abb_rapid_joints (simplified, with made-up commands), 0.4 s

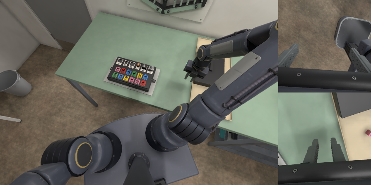R joints 45 21 11 119 -37 34 39, 320 -402 92, 0 1 -100, -70 -71 -1, 26. L joints -7 -30 -33 106 -34 91 -20, 171 460 357, 0 0 -100, 10 -99 0, 110. Torso joints 575. Base. Head -15 66. Camera 28 -15 745, 39 -10 -91, -26 -97 0
T_ROB_R: MoveAbsJ [45.1,20.7,10.7,119.4,-36.6,33.8,38.8], v10, fine, tool0;
T_ROB_R: g_MoveTo 25.7;
T_ROB_L: MoveAbsJ [-7.5,-30.5,-32.6,105.8,-34.3,91.4,-20.4], v10, fine, tool0;
T_ROB_L: g_MoveTo 110.0;
Set_torso [574.6];
Set_base [0.0,0.0,0.0];
Set_head [-14.9,66.1];

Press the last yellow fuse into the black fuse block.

T_ROB_R: MoveAbsJ [65.9,20.6,11.7,114.8,-29.9,31.5,17.7], v300, fine, tool0;
T_ROB_L: MoveAbsJ [-7.5,-30.5,-32.6,105.9,-34.4,91.3,-20.4], v10, fine, tool0;
Set_base [0.1,-0.2,0.0];
